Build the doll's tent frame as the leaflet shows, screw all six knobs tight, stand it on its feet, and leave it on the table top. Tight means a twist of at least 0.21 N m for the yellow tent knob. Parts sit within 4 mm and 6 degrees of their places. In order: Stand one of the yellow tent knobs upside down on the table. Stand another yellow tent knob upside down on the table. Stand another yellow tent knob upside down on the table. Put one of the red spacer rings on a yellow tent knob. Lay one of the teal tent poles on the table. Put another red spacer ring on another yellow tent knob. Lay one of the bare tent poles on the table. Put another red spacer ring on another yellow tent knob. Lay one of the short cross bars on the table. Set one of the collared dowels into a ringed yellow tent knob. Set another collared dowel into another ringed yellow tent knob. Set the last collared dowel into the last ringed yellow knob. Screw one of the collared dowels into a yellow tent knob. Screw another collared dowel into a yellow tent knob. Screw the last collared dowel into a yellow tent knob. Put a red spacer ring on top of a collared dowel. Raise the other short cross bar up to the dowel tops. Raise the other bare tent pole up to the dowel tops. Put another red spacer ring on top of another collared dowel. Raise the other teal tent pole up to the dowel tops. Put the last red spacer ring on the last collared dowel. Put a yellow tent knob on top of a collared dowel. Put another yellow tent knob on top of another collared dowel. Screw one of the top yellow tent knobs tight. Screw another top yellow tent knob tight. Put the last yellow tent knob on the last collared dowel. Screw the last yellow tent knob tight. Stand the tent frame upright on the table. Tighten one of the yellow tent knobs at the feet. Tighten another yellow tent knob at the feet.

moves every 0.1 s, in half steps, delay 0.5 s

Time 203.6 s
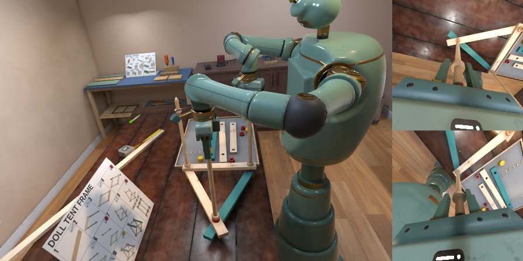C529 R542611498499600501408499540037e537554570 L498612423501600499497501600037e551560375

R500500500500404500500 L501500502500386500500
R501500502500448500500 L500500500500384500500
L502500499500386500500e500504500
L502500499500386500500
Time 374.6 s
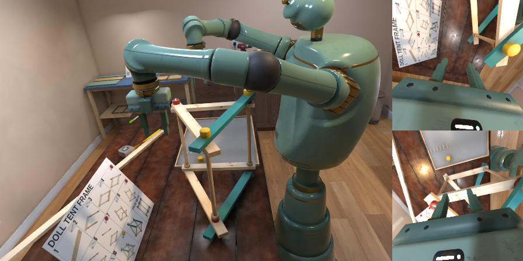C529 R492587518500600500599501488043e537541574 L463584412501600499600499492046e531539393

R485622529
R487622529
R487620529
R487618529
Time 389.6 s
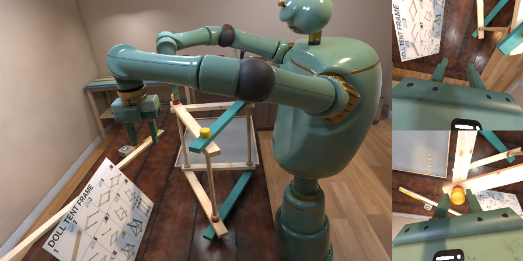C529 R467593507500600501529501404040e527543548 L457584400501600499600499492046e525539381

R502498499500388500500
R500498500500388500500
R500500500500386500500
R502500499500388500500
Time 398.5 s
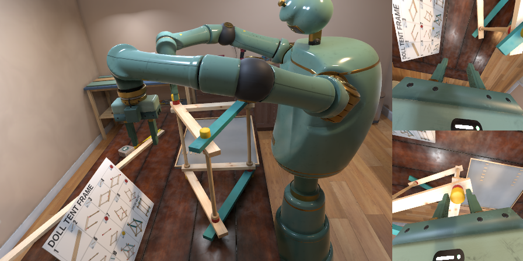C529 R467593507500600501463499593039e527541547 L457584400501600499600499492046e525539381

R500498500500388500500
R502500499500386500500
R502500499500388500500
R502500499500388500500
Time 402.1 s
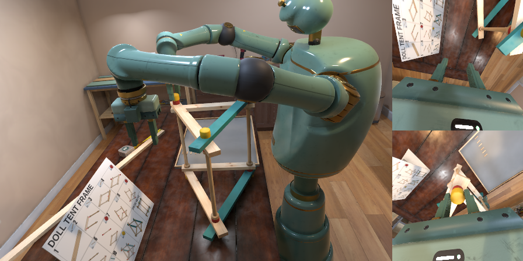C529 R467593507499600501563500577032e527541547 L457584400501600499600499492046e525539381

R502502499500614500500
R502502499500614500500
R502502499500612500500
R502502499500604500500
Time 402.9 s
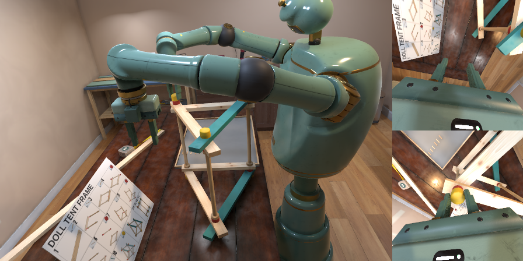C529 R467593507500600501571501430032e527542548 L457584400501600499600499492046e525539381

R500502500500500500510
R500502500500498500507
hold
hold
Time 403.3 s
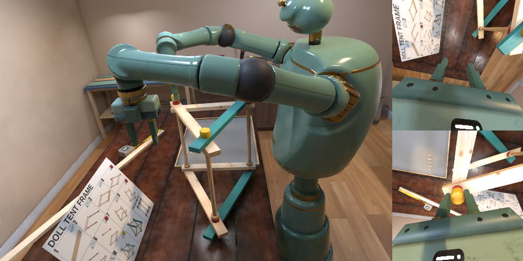C529 R467593507500600501529501404032e527543548 L457584400501600499600499492046e525539381

R502498499500492500500
R502498499500454500500
R502498501500414500500
R502498501498392501500
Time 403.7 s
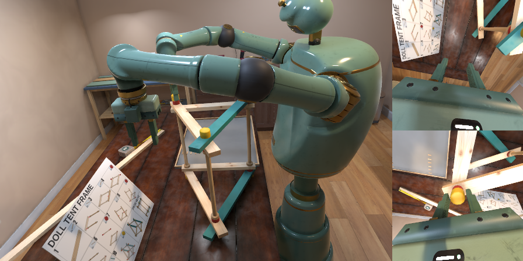C529 R467593507500600501529501404039e526543548 L457584400501600499600499492046e525539381

R502498499498388501500
R502498499500388500500
R500498500501388502500
R500498500500388500500
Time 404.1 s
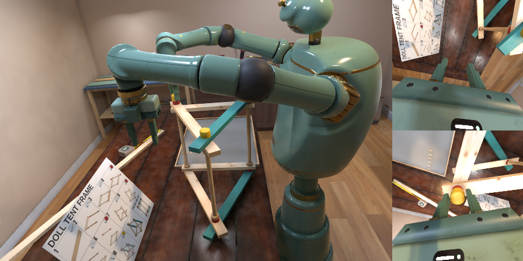C529 R467593507500600501558501419039e527543548 L457584400501600499600499492046e525539381

R502500499500388500500
R502500499500386500500
R501498502501386502500
R501498502500390500500
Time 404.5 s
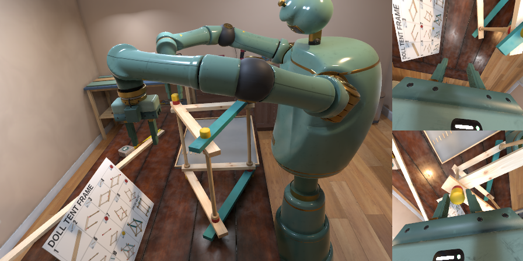C529 R467593507500600501598500478039e527542548 L457584400501600499600499492046e525539381

R502498501500388500500
R502498499500388500500
R502498499500388500500
R502500499500388500500
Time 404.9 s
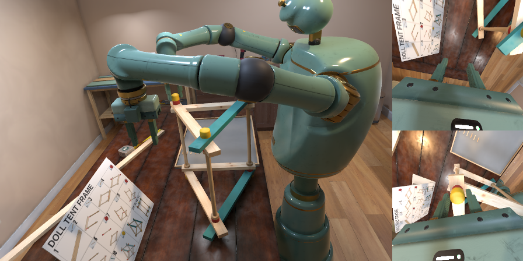C529 R467593507500600501582499558039e527542547 L457584400501600499600499492046e525539381

R500500500498388501500
R500498500498388501500
R501498502500390500500
R502498501500388500500
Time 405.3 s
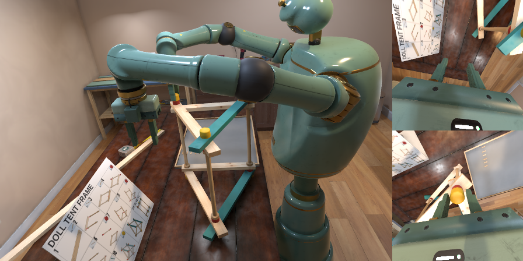C529 R467593507500600501513499599039e527541547 L457584400501600499600499492046e525539381

R502500499500386500500
R502500499500386500500
R502498499500388500500
R500498500498388501500
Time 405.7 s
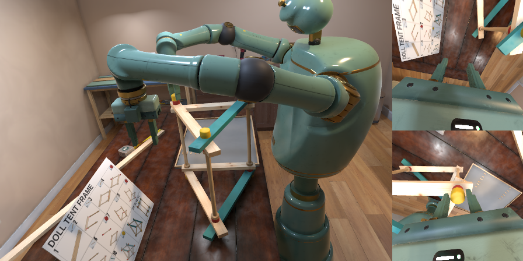C529 R467593507500600501436499577039e527541547 L457584400501600499600499492046e525539381

R500500500498388501500
R502500501500388500500
R502498501500388500500
R502498499500388500500
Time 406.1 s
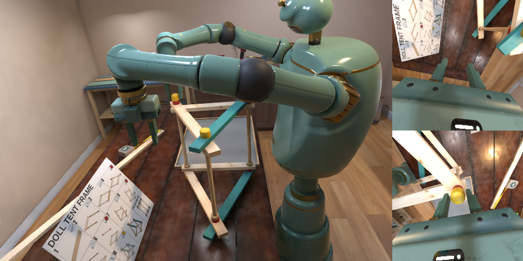C529 R467593507500600501400500504039e527540547 L457584400501600499600499492046e525539381

R500500500500396500500
R500500500500432500500
R502498499500474500461
R502498499
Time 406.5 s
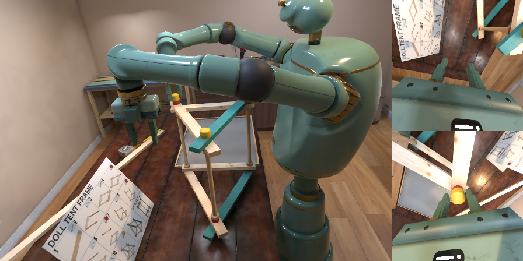C529 R467593507500600501430500429039e528540547 L457584400501600499600499492046e525539381

hold
hold
R502498499500508500500
R502500499500546500500
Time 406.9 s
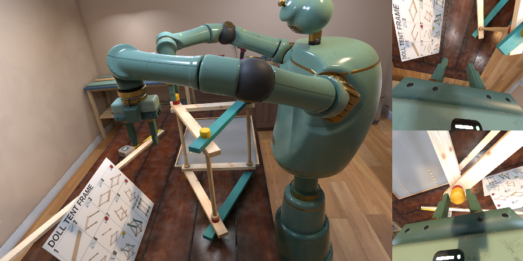C529 R467593507500600500483500401039e528540547 L457584400501600499600499492046e525539381

R502502501500588500500
R502502501500608500500
R502502499502612499500
R502502499500612500500
R502502501500612500500
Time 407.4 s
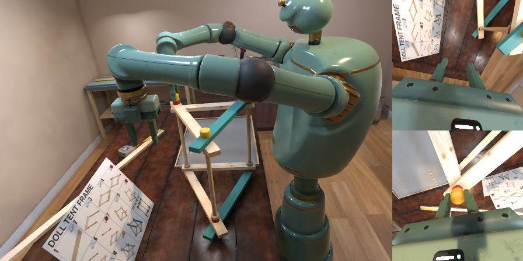C529 R467593507500600501481501402031e528540547 L457584400501600499600499492046e525539381

R502502501499610498500
R502502499499612498500
R502502499499614498500
R502502501499612498500
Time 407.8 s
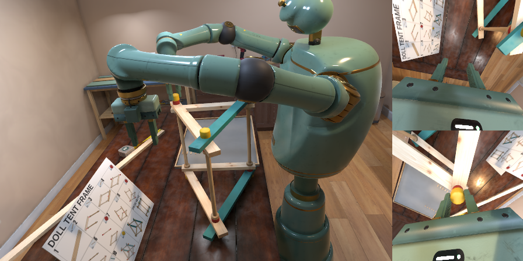C529 R467593507500600501421500439031e528540547 L457584400501600499600499492046e525539381

R502502501499612498500
R502502499499612498500
R502502499499612498500
R502502499499612498500
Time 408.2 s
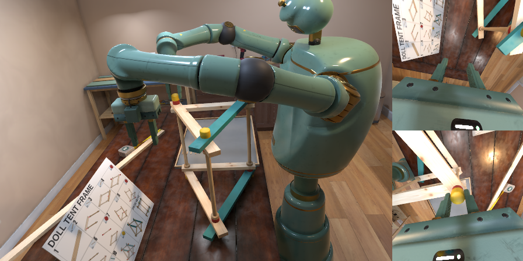C529 R467593507499600501402499518031e527540547 L457584400501600499600499492046e525539381

R502502499499612498500
R502502499500614500500
R502502501500614500500
R502502501500610500500
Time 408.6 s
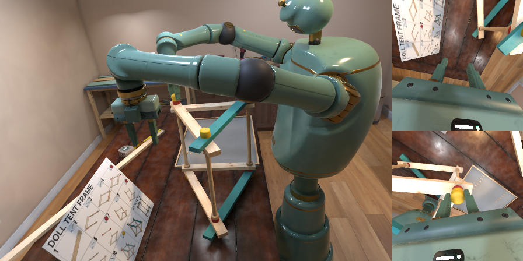C529 R467593507499600501446499584031e527541547 L457584400501600499600499492046e525539381

R502502499500612500500
R502502499500612500500
R502502499500614500500
R502502499500612500500
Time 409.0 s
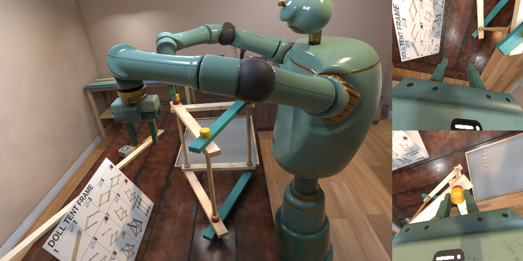C529 R467593507500600501527499596031e527541547 L457584400501600499600499492046e525539381

R502502499500612500500
R502502499500612500500
R502502499500612500500
R502502499500612500500
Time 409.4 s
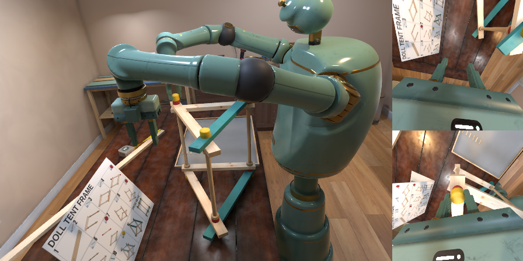C529 R467593507500600501589500546031e527541547 L457584400501600499600499492046e525539381

R502502499500610500500e495512505
R502502499500604500500
R502502499500566500500
R502502499500526500500
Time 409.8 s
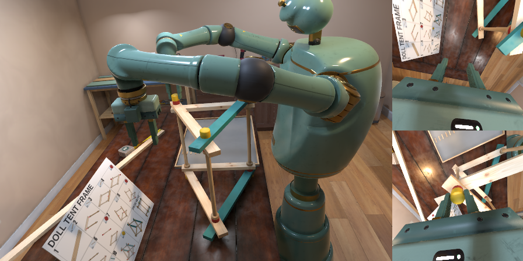C529 R467593507500600501594500465031e527542547 L457584400501600499600499492046e525539381

hold
hold
R502502501500498500510
R502502501500498500508
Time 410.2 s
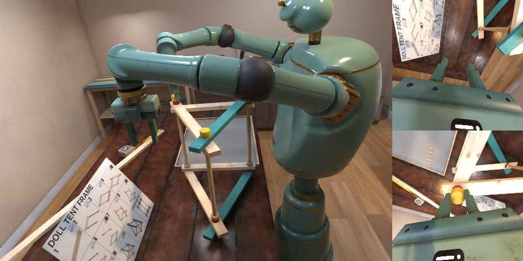C529 R467593507500600501540501408031e526544548 L457584400501600499600499492046e525539381

hold
R500498500
R500498500500492500500
R500498500500452500500
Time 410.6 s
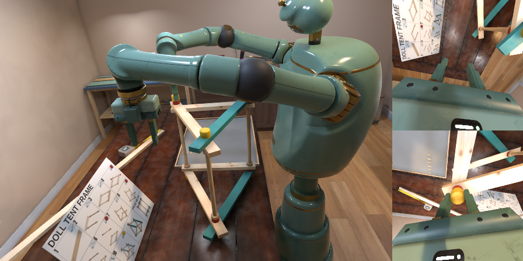C529 R467593507500600501529501404031e526544548 L457584400501600499600499492046e525539381

R502498499500408500500
R502498499500386500500
R502498499500380500500
R500498500500382500500
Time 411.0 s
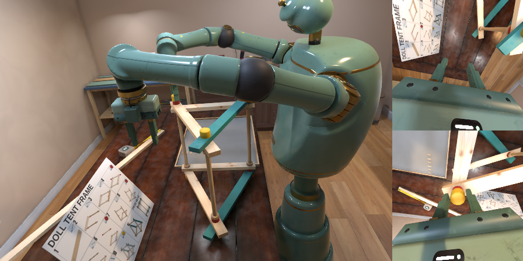C529 R467594507500600501530501404039e526544549 L457584400501600499600499492046e525539381

R502498499500380500500
R502500499500380500500
R502500501500380500500
R501498502500380500500
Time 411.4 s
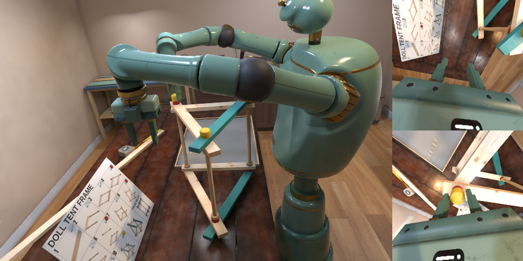C529 R467594507500600501576500435039e526543548 L457584400501600499600499492046e525539381

R500498500498380501500
R502498499498382501500
R502498499501380502500
R500498500501382502500
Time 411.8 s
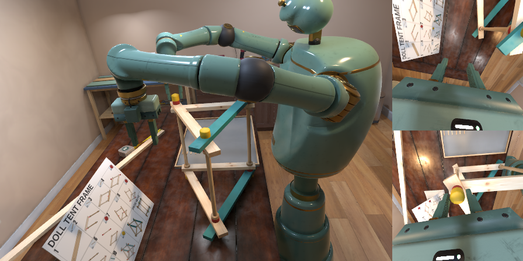C529 R467594507500600501599500517039e527542548 L457584400501600499600499492046e525539381

R502500499500380500500
R502500501500380500500
R502500499500382500500
R500498500500382500500
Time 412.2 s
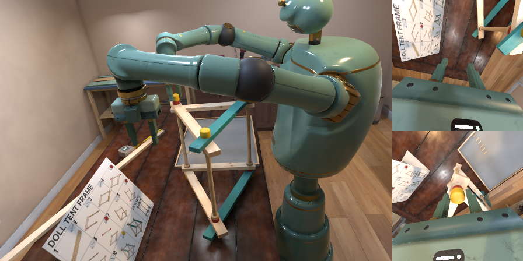C529 R467593507500600501550499587039e527542547 L457584400501600499600499492046e525539381

R500498500500390500500
R501498502500428500500
R502500501500474500461
hold
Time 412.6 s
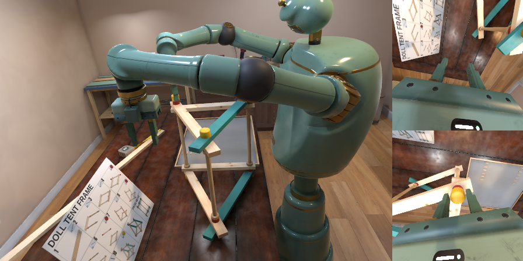C529 R467593507500600501465499594039e527541547 L457584400501600499600499492046e525539381

R500498500
hold
R502498499500508500500
R502500499500548500500
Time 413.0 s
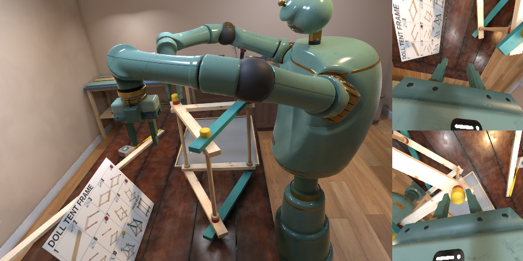C529 R467593507500600501411499546039e527541547 L457584400501600499600499492046e525539381

R502500499500592500500
R502502499500614500500
R502502499500620500500
R502502499500618500500
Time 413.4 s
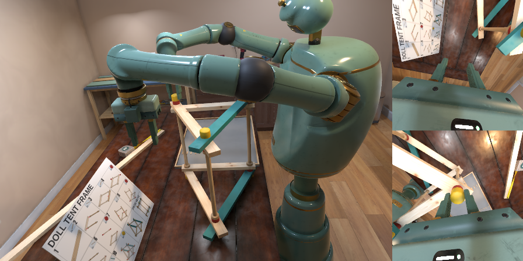C529 R467593507500600501410499544031e527541547 L457584400501600499600499492046e525539381

R502502499500618500500
R502502499500618500500
R500502500500620500500
R500502500500618500500
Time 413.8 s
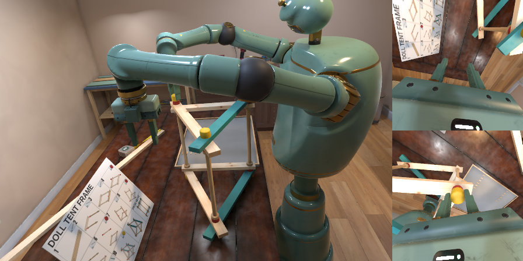C529 R467593507500600501458499591031e527541547 L457584400501600499600499492046e525539381

R502502501500620500500
R502502501500620500500
R502502501500618500500
R502502501500618500500
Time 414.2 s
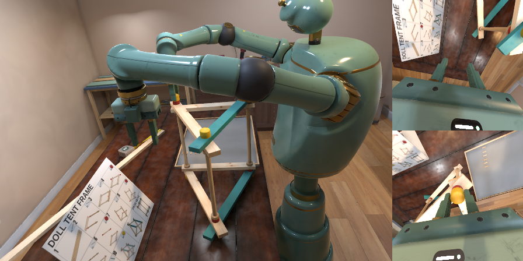C529 R467594507500600501533499595031e527541547 L457584400501600499600499492046e525539381

R502502499500614500500
R502498501500456500500
hold
hold
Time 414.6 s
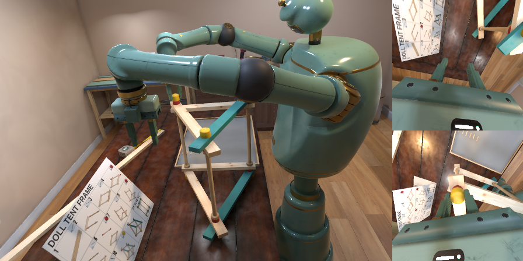C529 R467594507500600501594500535031e527542548 L457584400501600499600499492046e525539381

hold
hold
R502498501500516500500
R502498501500532500500
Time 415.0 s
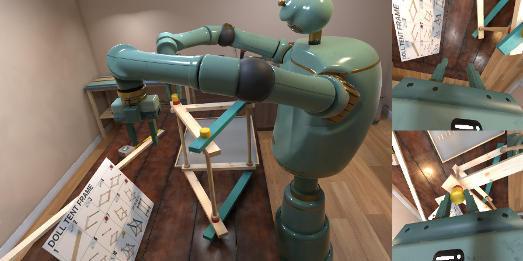C529 R467594507500600501599501488031e527542548 L457584400501600499600499492046e525539381

R502498501500540500500
R502498501500540500500
R502498501500526500500
hold
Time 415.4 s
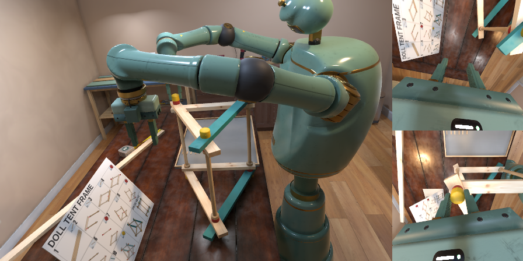C529 R467594507500600501599500512031e527542548 L457584400501600499600499492046e525539381

hold
R502498501500502500515
hold
hold
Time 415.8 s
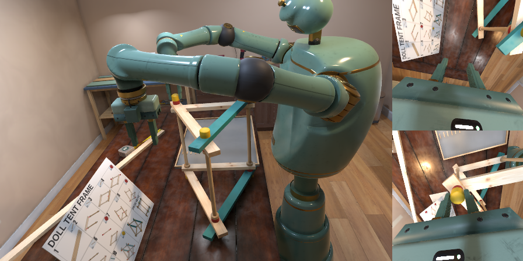C529 R467594507500600501599501487031e527542548 L457584400501600499600499492046e525539381

hold
R500494500 L502502501504500499506
R500468500 L516520512526500497500
R508444506 L532542524551500496500
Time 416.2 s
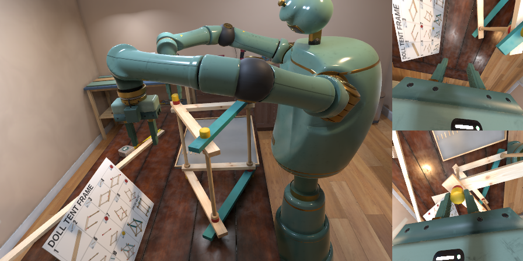C529 R467594507500600501599501483040e527542548 L457584400501600499600499492046e525539381

R538446531 L549562532577500493500
R567466562 L560568537593502490500
R585484588 L564568542603500490500
R592496597 L564562544605500489500
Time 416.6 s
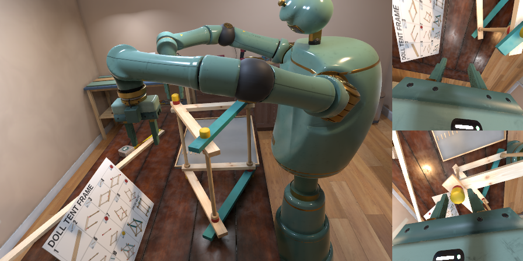C529 R467593508500600501599500483046e527542548 L457584401502600502600498492052e525539380

R591500595 L563558538605500489500
R590500591 L560556529601498490500e540588472
R592500590 L549548517587498492500
R593502592 L537536512569498493500
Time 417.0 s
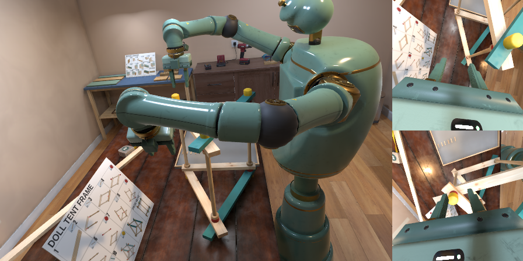C529 R476583516499600501599501483046e532535557 L468598408507583556599498490052e532555363

R591502595 L521520509538498495500
R591500595
R592500590 L502500501
R592502590
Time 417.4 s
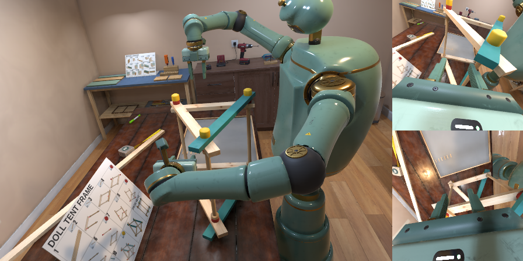C529 R495583536499600500598501483046e546534582 L481610416511524596599498489052e543577352

R592502590
R588500590
R573500575
R558502558
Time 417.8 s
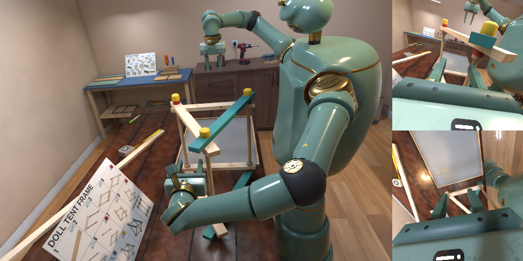C529 R514583556499600500598501483046e566538600 L484614417510501600599499490052e544585353

R533502530
R511500509
hold
R500500500
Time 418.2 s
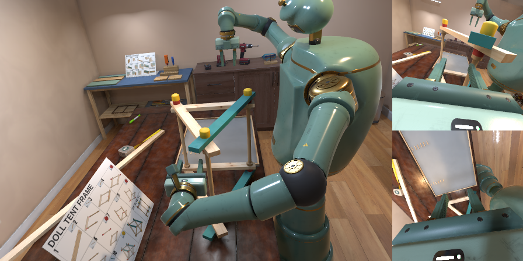C529 R532583574499600499598501483046e588549612 L484614417510501599599499490052e544585353

hold
hold
B497502500
B488506500
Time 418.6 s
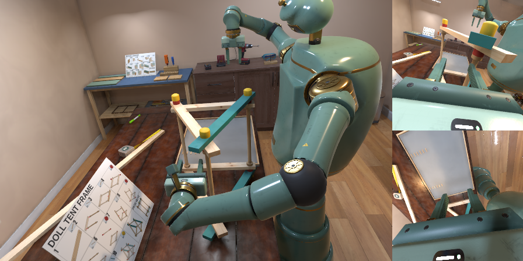C529 R538583580500600500599500483046e595557614 L484614417510501599599499490052e544585353

B478511500
B473514500
B475514500
B483510500
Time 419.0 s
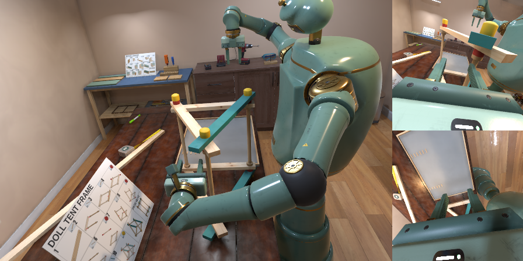C529 R538583580500600500599500483046e595556614 L484614417510501599599499490052e544585353

hold
hold
hold
hold
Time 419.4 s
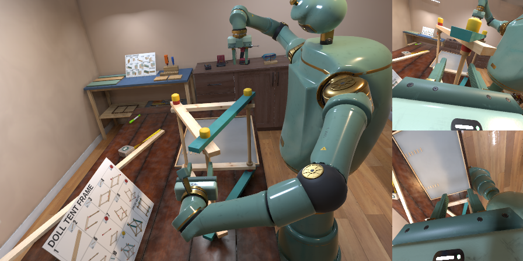C529 R547583574500600500599500483046e602556609 L493614411510501599599499490052e551585348

hold
hold
hold
hold
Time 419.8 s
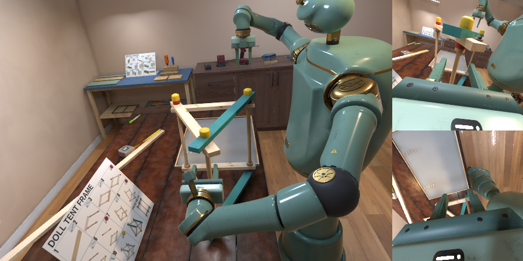C529 R548584572500600500598500483046e606556606 L495614410510501599599498490052e556585345

hold
hold
hold
hold
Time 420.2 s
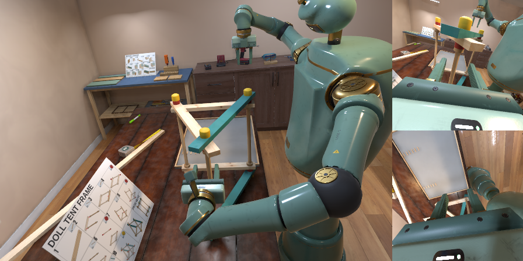C529 R550583572500600500599500483046e606556606 L496614409510501599599499490052e556585345

hold
hold
hold
hold
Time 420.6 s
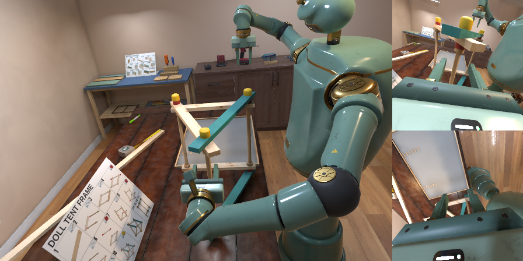C529 R549583572500600500598500483046e606556606 L496614409510501599599499490052e555585345

hold
hold
hold
L504498522
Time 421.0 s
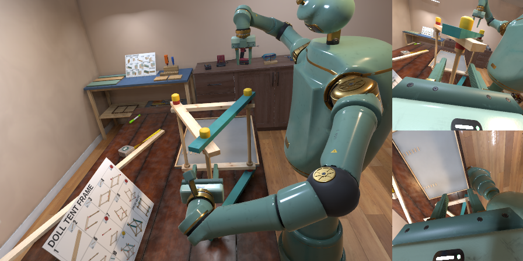C529 R549583572500600500598500483046e606556606 L495614410510501599599499490052e555585345

L507498546
L508500564
L509500568
L508500558
L507498548
L505500540
